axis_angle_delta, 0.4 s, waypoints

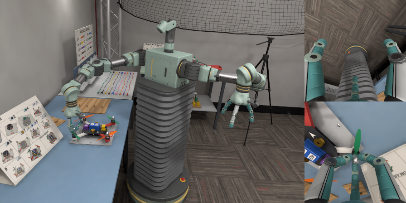R 652 -184 98, 0 1 -100, 85 -52 -1, 14, tips 0 -14 146, 13 8 146, -13 7 146. L 204 579 304, 0 0 -100, 99 15 0, 142, tips 0 82 147, 71 -41 147, -71 -41 147. Base. Camera 1245 873 810, -71 -57 -41, -65 76 6

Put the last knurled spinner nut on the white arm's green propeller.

right position: 0.0 -0.1 0.1; gripper: 0.0; thumb: 0.0 0.8 -0.4; index: -1.2 -0.7 -0.7; middle: 1.0 -0.5 -0.6
left position: 0.0 0.0 0.0
base: 0.0 0.0 0.0
